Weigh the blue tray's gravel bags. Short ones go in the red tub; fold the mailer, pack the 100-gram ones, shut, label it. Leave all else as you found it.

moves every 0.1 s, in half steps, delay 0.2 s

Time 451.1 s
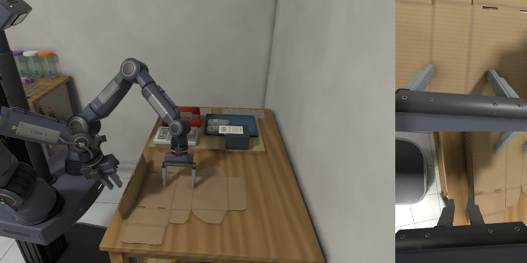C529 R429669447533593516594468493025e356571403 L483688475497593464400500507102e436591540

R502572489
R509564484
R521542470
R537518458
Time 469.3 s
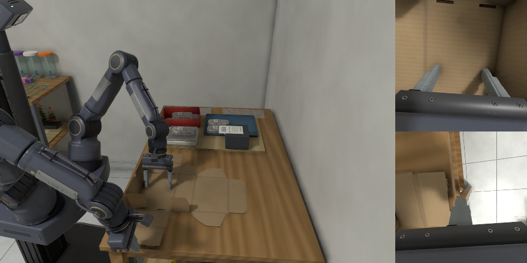C529 R456684395519597517491519402000e383580393 L462688472498597476400500509080e427582535

L495506472
L497506479
hold
hold
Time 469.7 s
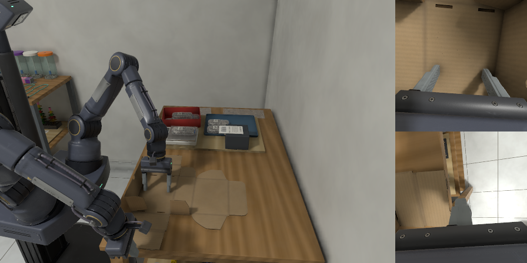C529 R456685393520596519491521403000e383581392 L462688467498597476400500509080e428583532

hold
hold
hold
R499500502
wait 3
R500512506 L498512499
R504526511497498500500 L498518499
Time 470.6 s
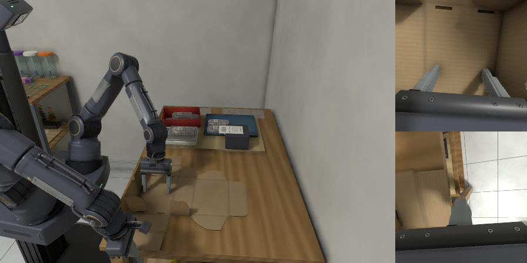C529 R456685393520596518491520403000e383581392 L462688466498597476400500509080e428583531

R507532514494498500500 L499524502
R507528514494498500500 L499530502
R502516515
R501506517
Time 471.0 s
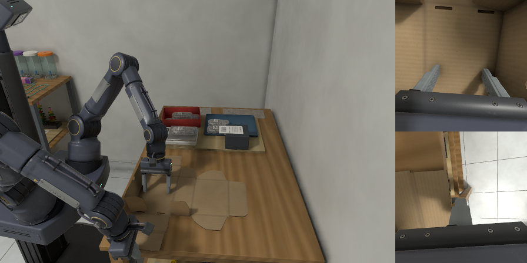C529 R457690396520597516492518402000e386582392 L462688466498597476400500509080e428583531

R501500520
R503498518
R501492514
R501486514
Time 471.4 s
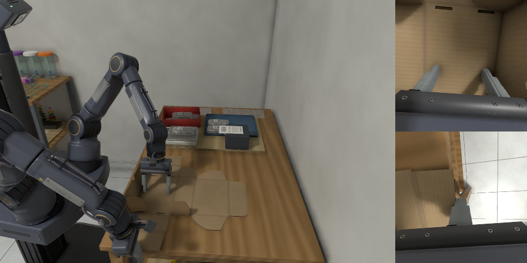C529 R457692398519597515492517402000e388583393 L462688466498597476400500509080e428583531

R501480514497500500500
R502476515494500500500
R501472520489500501500
R501468523486498501500
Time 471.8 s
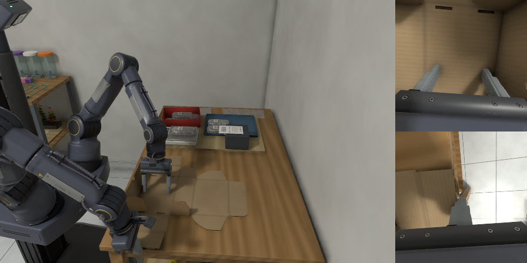C529 R457689399519597513492514401000e387581395 L462688466498597476400500509080e428583531

R503464530486498501500
R504466535487500502500
R503468542490500502500
R504474544
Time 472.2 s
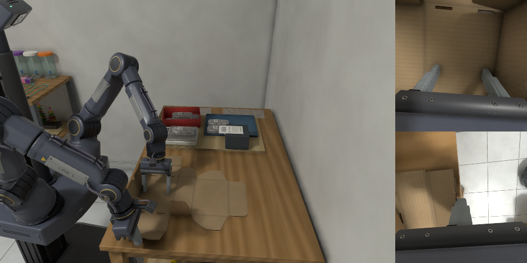C529 R457681402519598502492504400000e384577400 L462688466498597476400500509080e428583531

R502488531
R502498513500500500500
R500500503
hold
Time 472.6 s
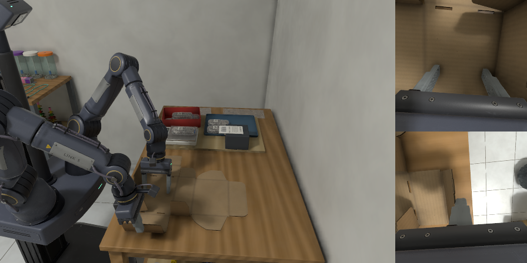C529 R458677408518598499492500400000e383575405 L462688466498597475400500509080e428583531

hold
R500512494516500500500
R499524489531498498500
R499530489537498498500
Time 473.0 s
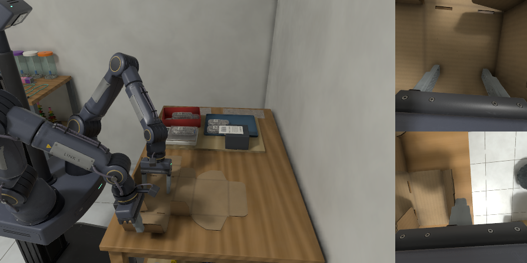C529 R458677408518598500492501400000e383575405 L462688466498597475400500509080e428583531

R500528497538500496500
R500524506538500496500
R501524514537500498500
R502524525535500499500
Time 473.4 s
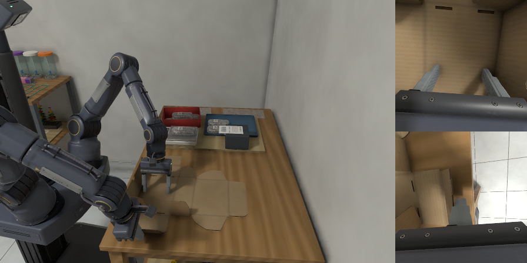C529 R458682406521594526493528404000e384579395 L462688466498597476400500509080e428583531

R504522535534500498500
R505512531528500498500
R503502527523500499500
R501484520
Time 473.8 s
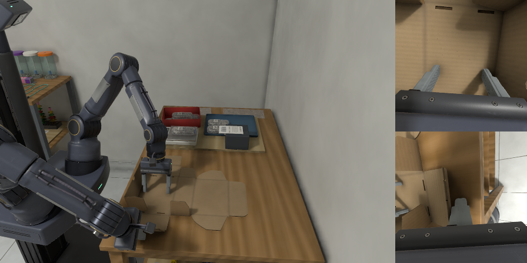C529 R458686411522584549494552415000e386586386 L462688466498597476400500509080e428583531

R500468516500500500500
R501454520487500499500
R502450525476500500500
R502450534468500503500
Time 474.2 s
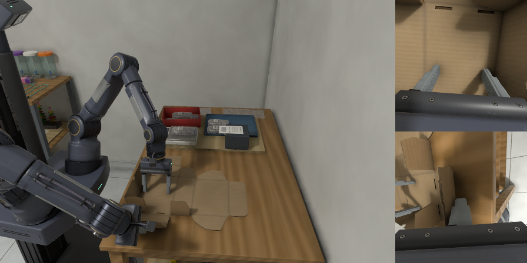C529 R459682415522581554494556418000e385587385 L462688466498597476400500509080e428583531

R502454540465500504500
R504460546463500502500
R504470544469500502500
R503484527482502500500
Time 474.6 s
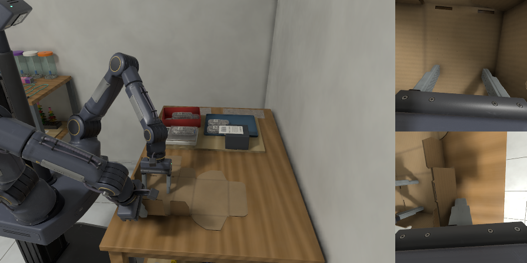C529 R459672422521592533493535407000e381578396 L462688466498597476400500509080e428583531

R502496510
R502500501499500502500
hold
hold
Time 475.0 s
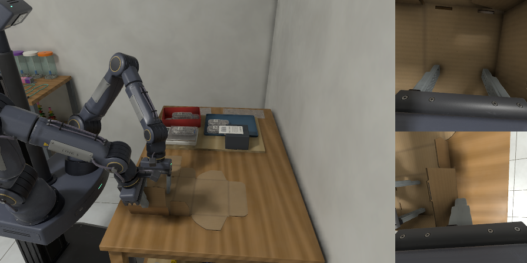C529 R459669427521595522492524403000e380575403 L462688466498597475400500509080e428583531

R500468494493500499500
R501436490484500500510
R508424488481500497500
R515432489481502494520
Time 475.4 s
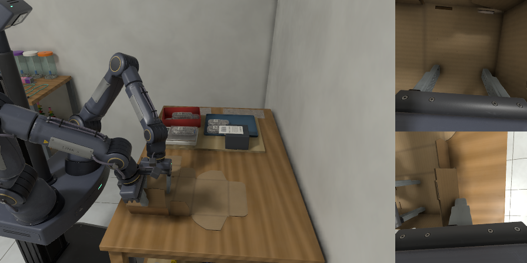C529 R460664426520596519493520402000e379575403 L462688466498597476400500509080e428583531

R511446496481502497500
R506464508483498501513 L499526502
R510486519489484501500 L499504502
R515504529496470499507 L499476504500500500496
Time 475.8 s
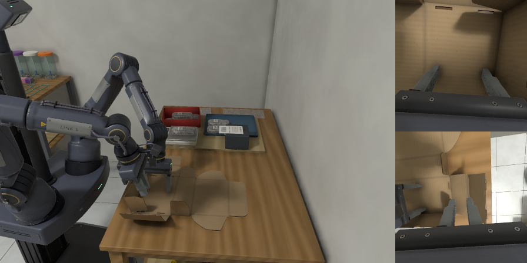C529 R461651425522597505493507401026e375572406 L462688466498597475400500509080e428583531

R515510534500462497500 L502444513500500497500
R512510537500460497508 L506422527500500494487
R514510536500462497500 L510426549501500490500
R515512534501464498507 L513434570502498486488
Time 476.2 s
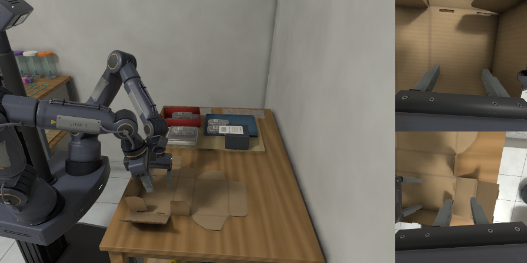C529 R465651431522597507515503401041e379573407 L462681468499597476400501509073e425581534

R514514536501462498500 L494444577502498483500
R514514536501462498508 L465460570502500483490
R515514534500462497500 L434478559502498483500
R515514532500462497507 L415496545503498484490
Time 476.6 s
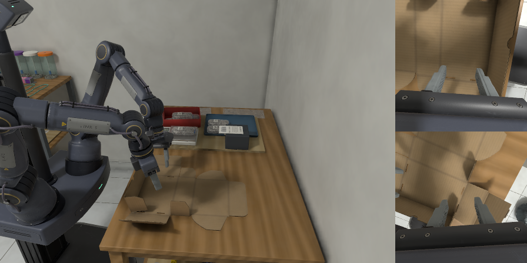C529 R468654439520597513542503409056e384575407 L462668482509597476401512508048e412574544

R515516532500462497500 L403504537503498484500
R515518529501462498508 L404506536503500484490
R516520527501462498500 L403506537502500486500
R514520526500462497507 L411504534502498489500
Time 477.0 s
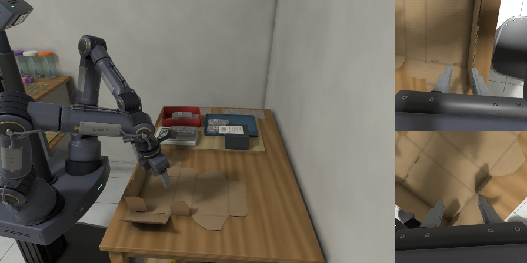C529 R472658446517597518566503425071e391578407 L445667492522595478403524507028e391570555

R514522526500462497500 L443502522501498493500
R516522525501464498508 L481502507
R518526522501464498500
R516526522500462497507
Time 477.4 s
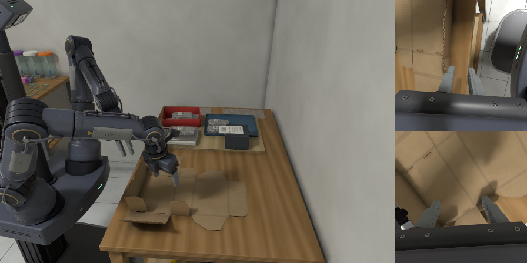C529 R475662451512597523584502446086e399582407 L430667498530593479405531506025e373572564

R514524523500462497500
R514522523501464498508
R514524523501462498500
R514522520500464497500
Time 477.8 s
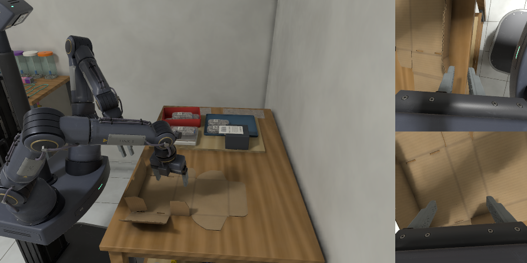C529 R479668456506596526596501472101e407588408 L430667498529594479405531507025e373572564

R508512512500480497500
hold
R497498500500500500500
R498500499500500500500
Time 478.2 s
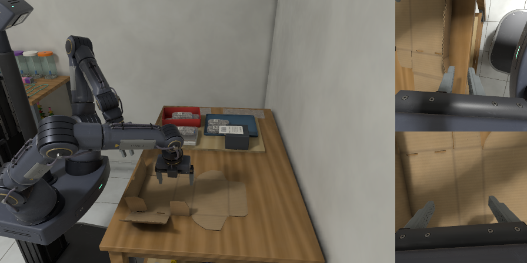C529 R482671460502596527600500492102e414594409 L430667498529594479405531507025e373572564

R500500500
R500506500 L500502500
R497538500 L497522500
R497574500 L497546500
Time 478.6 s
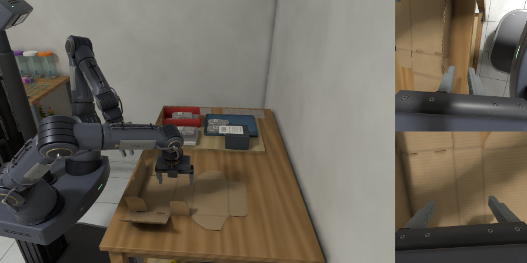C529 R482672460502596527600500492102e414594409 L430668498529594479405531507025e373572564

R498578499 L498558499501500498500
R497562500 L498558499
R496540499 L497556500
R496524499 L496552502
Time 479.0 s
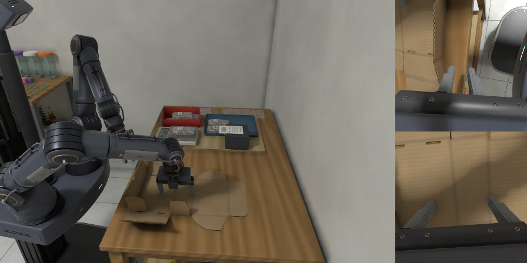C529 R482685460502596527600500492102e417598409 L430677498529594480405531507025e380571560

R496524499 L497534500
R494530500 L498512499
R494532500
hold
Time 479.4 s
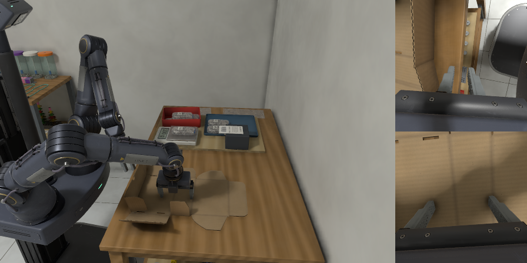C529 R482688460502596527600500492102e418600408 L430686498529594480405531507025e392570554

hold
L518498522
L537498540
L549498541
L556500530
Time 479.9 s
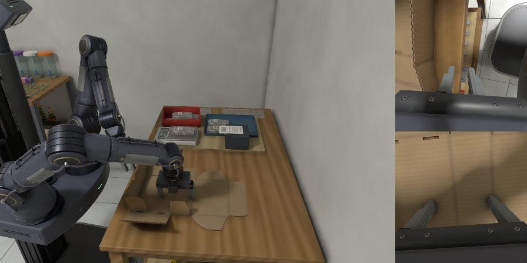C529 R482688460502596527600500492102e419600409 L431686499529594480405531507025e392570554

L563500516
L562498502502500501516
L549494484502500510500
L532488472501500520531
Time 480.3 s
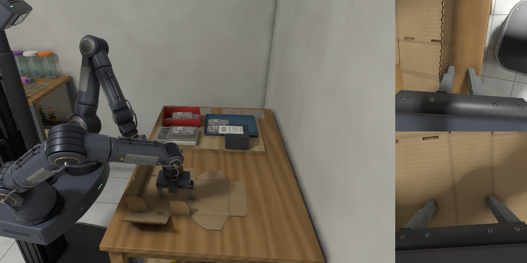C529 R482688460502596527600500492102e419600409 L443687506529593480405531507025e394571555

L515484468502500525500
L504482466502500531500
L499484459502500531500
L501486453502500525492
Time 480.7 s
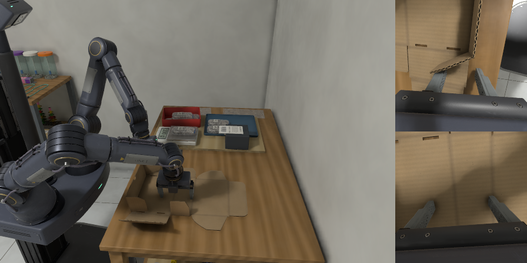C529 R482688460502596527600500492102e419600409 L450685501517597481402519507055e403573554

L505492449501500514500
L506496444499500504479
L500496439
L494496447500500500466
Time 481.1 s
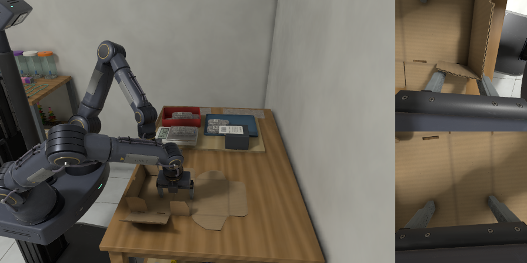C529 R481688460502596527600500493102e418600409 L451682493499599483400500508056e412576550

L492496466
L497496482498498496490
L495498493498498496490
L490498499497500497490
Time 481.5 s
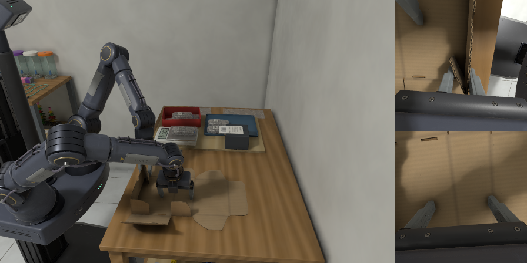C529 R482688459502596526600500493101e419600409 L448682483497599483400498508023e416577545

L490500502498500499487
hold
hold
hold
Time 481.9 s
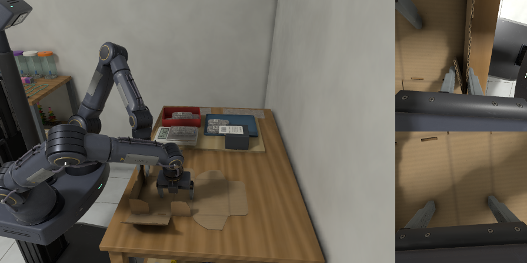C529 R482688459502596526600500493101e419600408 L447681482498598482400500508013e415576545

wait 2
L507498501498502499509
L510490501
L510456501
L510420501500498497511
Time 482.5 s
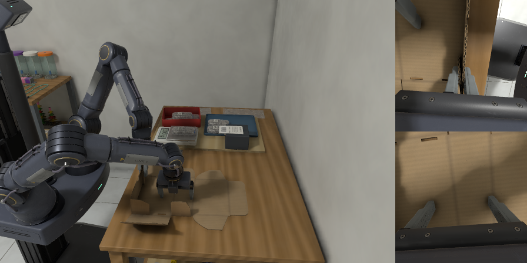C529 R482688459502596527600500492101e419600409 L447681482498598482400499508009e415576546

L512422511500488500500
L520446517500478500503
L528470522499470502500
L531488525499466502503
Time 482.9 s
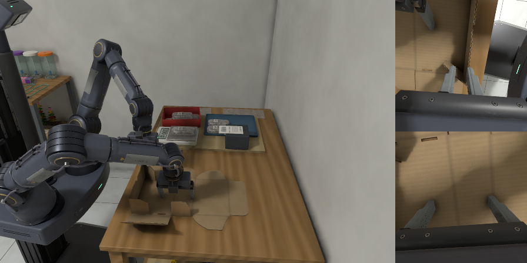C529 R482688459502596527600500492102e419600409 L450668484499598482400500502024e408574549

L533496529499464502500
L532498528499466502503
L533500526499464502500
L534502522499464502503
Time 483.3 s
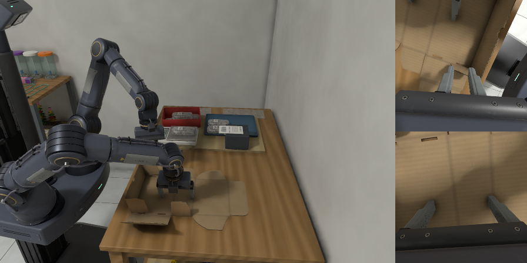C529 R482688459502596527600500492102e419600409 L456665489503598481403498476030e405573550

L534504522500466500500
L534508519500466500504
L535512515499466502500
L535514515499464502503
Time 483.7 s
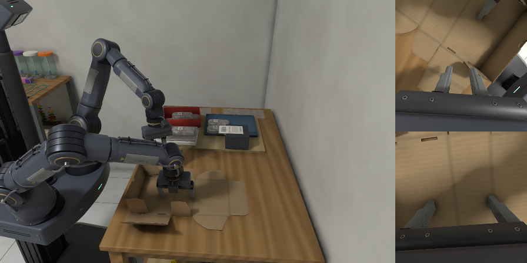C529 R482688459502596527600500492102e419600409 L464665494507598482412497452037e406573551

L538514515499464502500
L536516513499464502503
L535518512499466502500
L536518513500466500503
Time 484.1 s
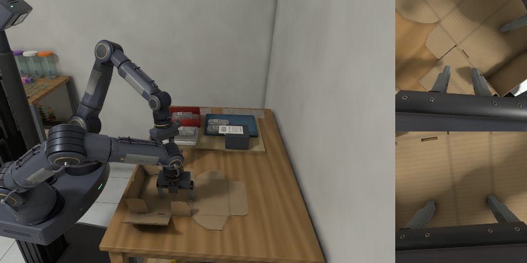C529 R482688459502596527600500492102e419600409 L472669497510598483428495431043e410574549

L535518512500464500500
L533518511497464500503
L532522509497464500500
L532524509499464502503
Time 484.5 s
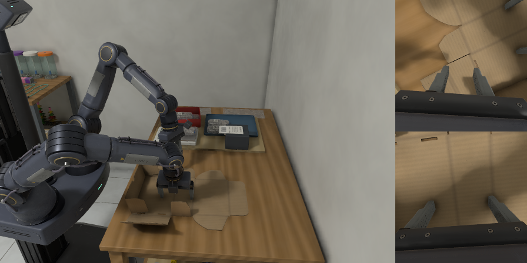C529 R482688459502596527600500492102e419600409 L479673500513598486449495414049e414576546

L530526505499466502500
L527530503499464502503
L524532503500464500500
L521530503500468500500
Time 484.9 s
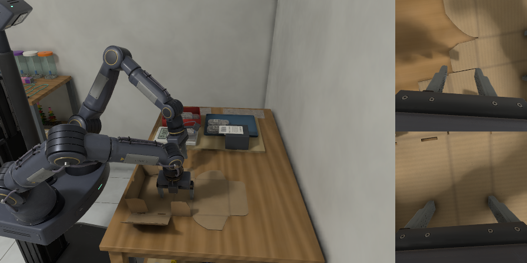C529 R482688459502596527600500492102e418600409 L486678501516598488473493404055e420578542

L513518501500480500500
L504506501
hold
hold
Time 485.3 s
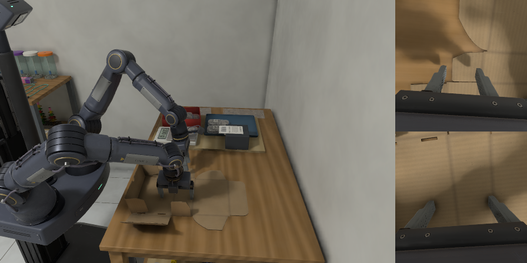C529 R482688459502596527600500492102e418600409 L490683501517598491492493401055e424581538

L495500496500498500500
L492500493500496500500
L493500496500496500500
hold
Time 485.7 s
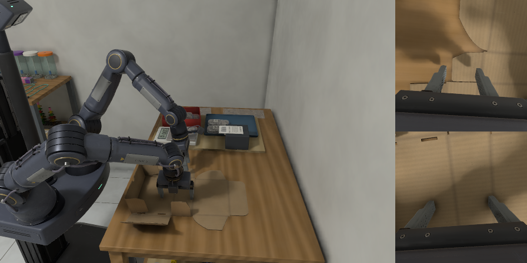C529 R482688459502596527600500492102e418600409 L490684501517598492493493400055e424580537

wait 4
L500500503
hold
hold
hold
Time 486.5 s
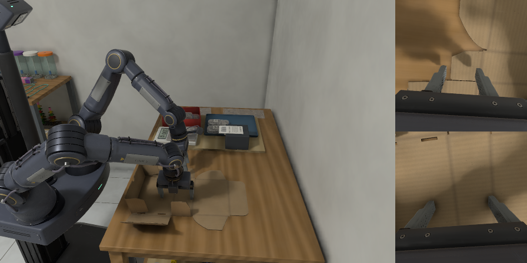C529 R482688459502596527600500492102e419600409 L489684501518598492495493400055e424580537

L498520499
L498538496
L499530492
L499510486
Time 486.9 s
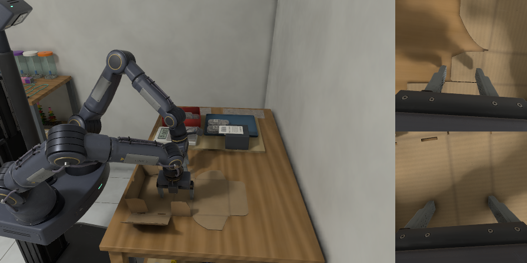C529 R482688459502596527600500492102e419600409 L489686501518598492495493400055e424581537

L499502477
L497502476
L499502483
L498500485
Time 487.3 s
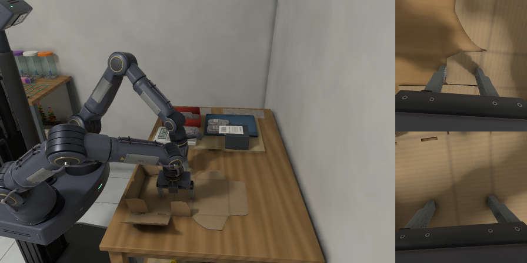C529 R482688459502596526600500492102e419600409 L489689499518598493495494400056e426582534

L499486483
L499472480
L498464475
L498464469
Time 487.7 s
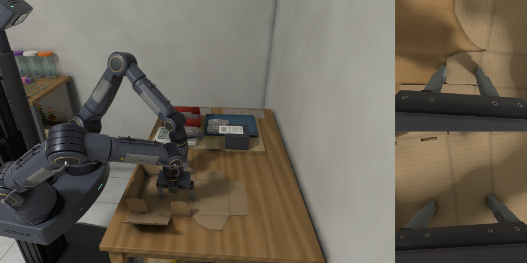C529 R482688459502597526600500492102e418600409 L489687498517598494495495400056e426582533

L496466462
L496472459
L498486466
hold
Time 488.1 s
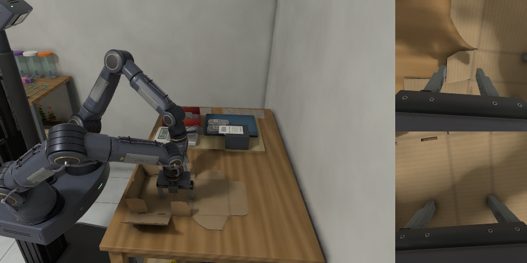C529 R482688459502597526600500492102e419600409 L489679495518598495495496400057e423580533

hold
hold
L500504500484502500500
L500502518475502502497
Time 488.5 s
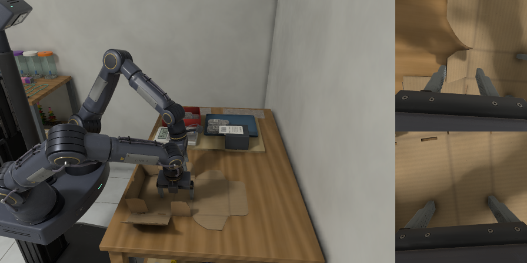C529 R482688459502596526600500492102e419600409 L489678494518598495495496400056e422579533

L500504530470500500500
L501508533470500500497
L500516527470500500500
L501524520469500502496
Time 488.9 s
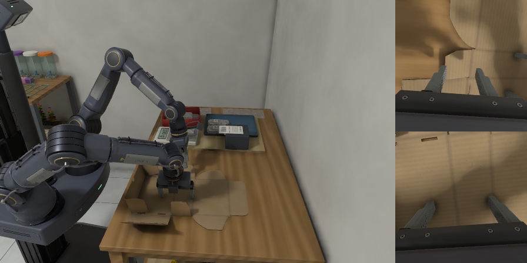C529 R482688459502596527600500492102e418600408 L489678498517596480495480402053e422579540

L499524510470500503500
L498520499472500502496
L499502480476500500500
L496482462484500500500
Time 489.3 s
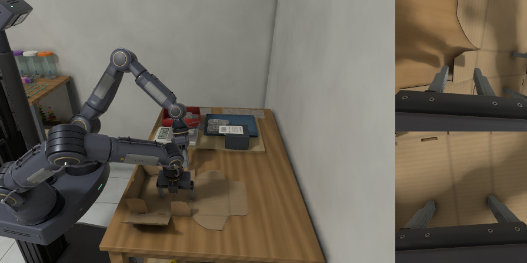C529 R482688459502596527600500492102e418600408 L489683502515590459495459409043e423583552

L496462454492500501500
L497454446
L496462441
L496476438
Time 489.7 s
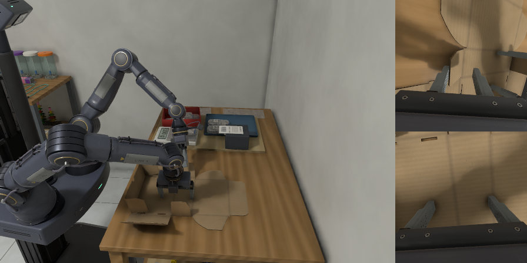C529 R482688459502596526600500492102e419600409 L489678494515585450496450414044e424584555

L496498435
L496516438
L497534446
L498544460
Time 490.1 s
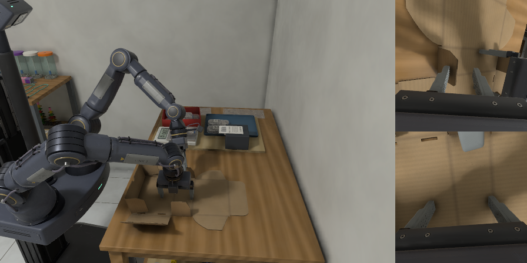C529 R482688459502596526600500492102e419600409 L488675481515585450496450413044e424583549

L497540476
L498526490
L498512496
L498506499
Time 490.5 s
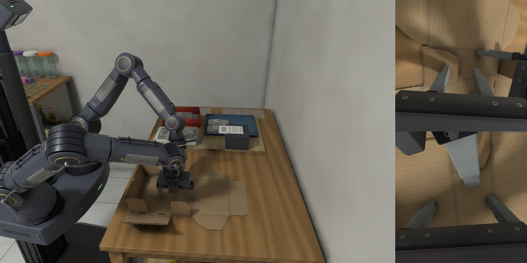C529 R482688459502596527600500492102e418600409 L488683473515585450496450413044e430586543

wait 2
R483504504
R466478505500498500485
R432474504
R412482503501498498478
